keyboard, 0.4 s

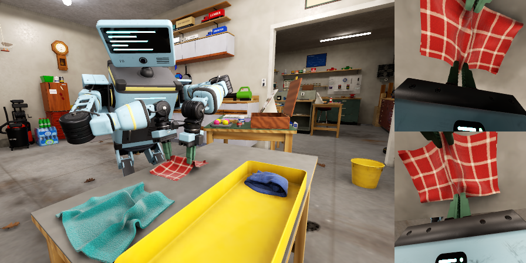R -131 253 794, 14 99 -9, -52 0 -86, 3. L -33 255 738, -7 100 5, 52 0 85, 10. Base. Camera 302, 0 18 98, 100 2 0

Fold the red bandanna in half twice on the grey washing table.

R> r3 L> r3 x3
